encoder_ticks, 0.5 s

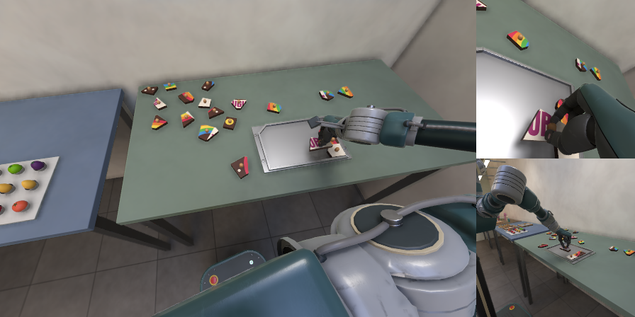R joints 47 107 -77 130 36 -49 86, 360 -436 71, 2 0 -100, 84 -54 1, 2, tips 15 36 125, 16 60 126, 7 45 64, -10 41 58, -22 41 52. Torso joints 715. Base. Head -22 58. Camera 114 -31 572, 49 -19 -85, -38 -93 0
2588,3267,1171,3526,2458,1494,3023,2,15,36,125,16,60,126,7,45,64,-10,41,58,-22,41,52,715,0,0,2048,1797,2710

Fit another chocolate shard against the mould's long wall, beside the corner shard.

2579,3273,1110,3552,2365,1495,3114,0,15,44,123,17,52,123,7,45,64,-10,41,58,-21,40,53,715,0,0,2048,1797,2710
